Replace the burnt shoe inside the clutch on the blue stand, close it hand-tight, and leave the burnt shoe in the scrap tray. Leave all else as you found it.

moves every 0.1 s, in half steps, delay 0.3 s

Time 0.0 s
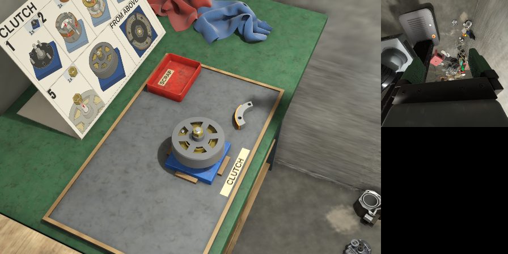C551 R589635398500600499519501598094e601581315

hold
B504500496
B515500487
B530499475
B543499464
R499500502 B551498456
B555498452
B557497452
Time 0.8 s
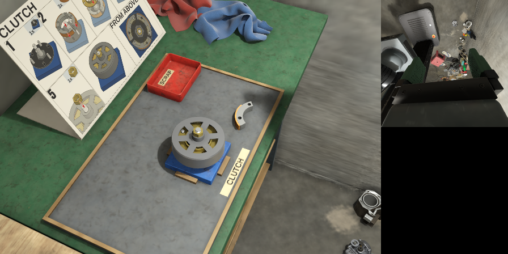C551 R586635402500600499524501597094e596581317

B553498457
B543498465
B531499475
R501500498 B518500487
hold
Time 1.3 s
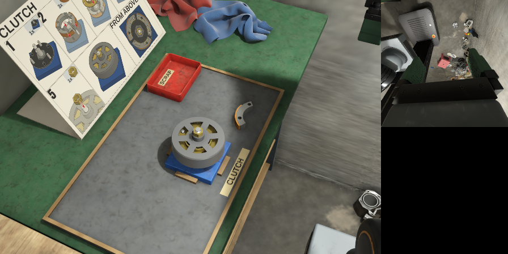C551 R577635413500600499539501592094e571581328

hold
hold
hold
R488500498500514500460
R473500496501530498460
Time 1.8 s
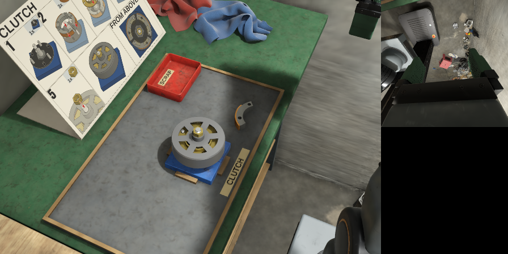C551 R575635417500600499543501590094e564581333

R448502491501552498460
R430504487502576501460
R419508483502590501460
R413510480499598502462
R411514479499600502500
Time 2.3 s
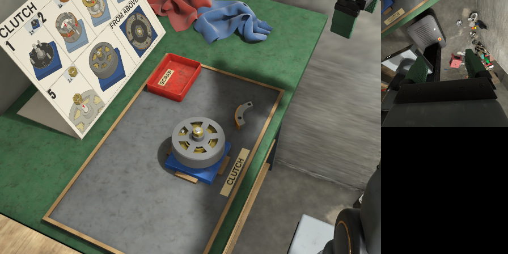C551 R566635415500600500569500572077e563580331

R411520479502600501500
R412526477502600501500
R412532475500602503500
R413536473500600503500
R413542470500600503500
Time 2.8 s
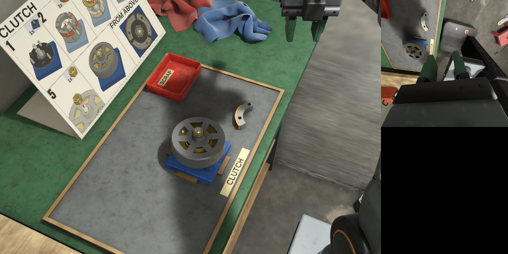C551 R542639410501600500599499488035e560580327

R416550467500600503500
R417558466500602503500
R417566463500602503500
R418570461499600502500
R427572463499590502500
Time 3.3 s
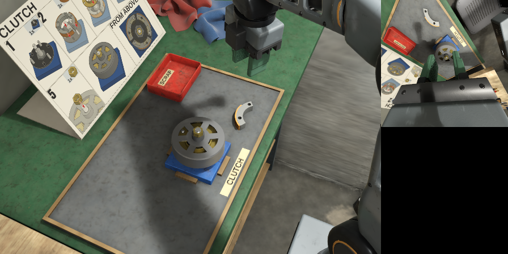C551 R519651401501600500547500412035e557580328

R440566466500576503500
R458550473500554503500
R474532484500532503500
R489516494499516502500
hold
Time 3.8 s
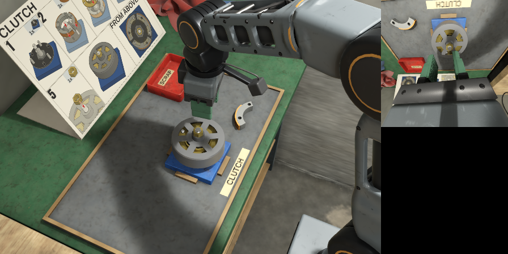C551 R499669391500600500466500406035e549582332

hold
hold
R500500500
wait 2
R500512500500500500496
R499528502
R499546502500498500500
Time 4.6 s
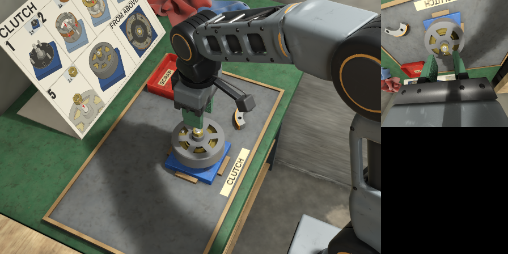C551 R497672390500600500457499410035e547583334

R497554500
R498544499
R500528500
R500512500
R500504500
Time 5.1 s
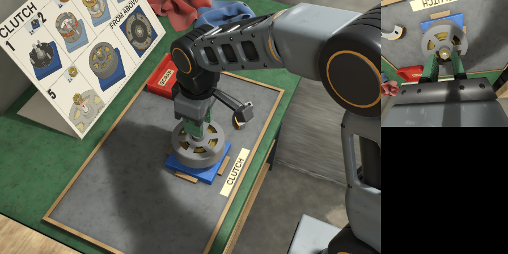C551 R497679390500600499457499410031e544584337

hold
R501500498500500500470
hold
hold
hold
hold
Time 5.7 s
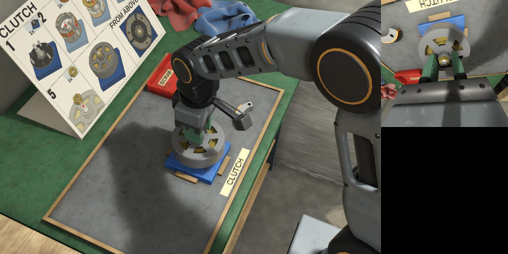C551 R497685390500600500457500410031e543585339

hold
R500500500
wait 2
R500500500500474500500
R500500500501442498500
R500500500501414498500
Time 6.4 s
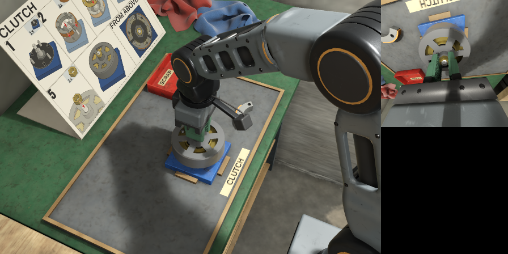C551 R497685390500600500457500410018e543585339

R500500500500396500500
R500500500500390500500
R500500500501388498500
R500500500501388498500
R500500500501386498500
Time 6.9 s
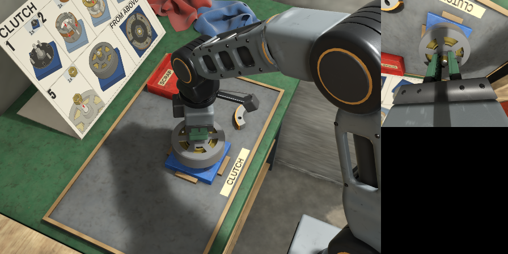C551 R497685390500600500516500401018e543585339

R499500502500386500500
R499500502500386500500
R499500502501388498500
R499500502501388498500
R499500502501386498500
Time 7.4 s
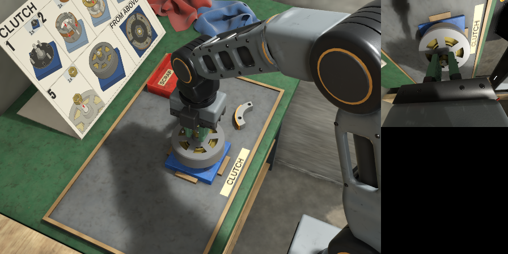C551 R497685390500600500591500458018e543585339

R499500502501386498500
R499500502501388498500
R499500502501386498500
R499500502501388498500
R499500502501388498500
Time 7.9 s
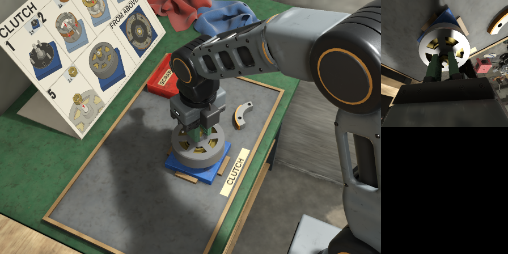C551 R497685390500600500574500568018e543585339

R499500502503388500500
R497500500503388500500
R497500500501388498500
R497500500500388500500
R497500500500386500500
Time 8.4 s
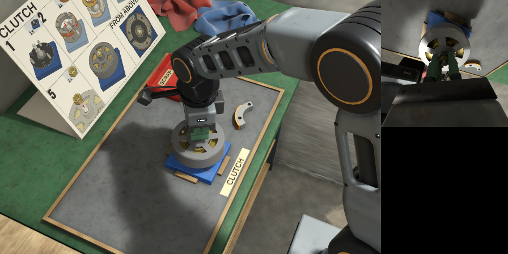C551 R497685390500600500475500597018e543585338

R498500499500388500500
R500498500500386500500
R500498500500392500500
R500500500500410500500
R498500499500430500510
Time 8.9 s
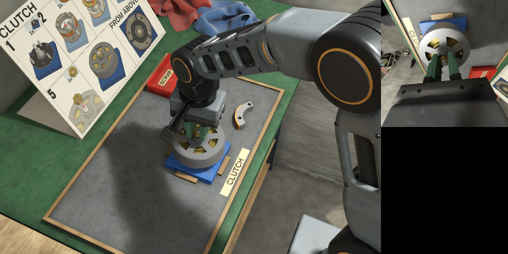C551 R497685390500600500403500523018e543585338

R498500499502462501500
hold
R500500500500498500500
hold
R500500500
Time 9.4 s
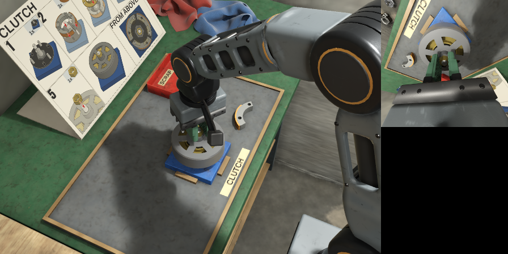C551 R497685390500600500412500452018e543585338

hold
hold
hold
R500500500500528500500
R500500500500558500500
R500500500500584500500
